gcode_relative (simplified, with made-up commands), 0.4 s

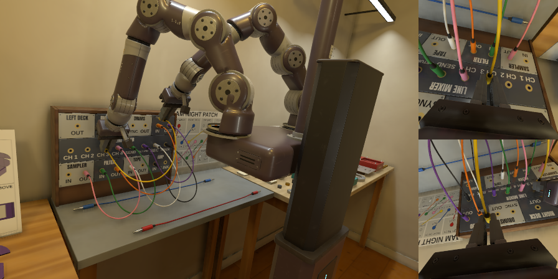R 405 176 337, 65 1 -76, -1 100 0, 12. L 473 365 211, 62 1 -78, 0 100 0, 12. Base. Camera -371 647 456, 72 -66 -21, -65 -75 12

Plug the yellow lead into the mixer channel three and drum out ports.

T1 G91 G1 X3.6 Y0.7 Z-1.4 A0.0 B0.0 C0.0 S0.0
T2 G91 G1 X-6.6 Y-0.2 Z0.5 A-0.3 B0.2 C0.2 S27.5
M100 (base) 0.7 0.0 -0.1
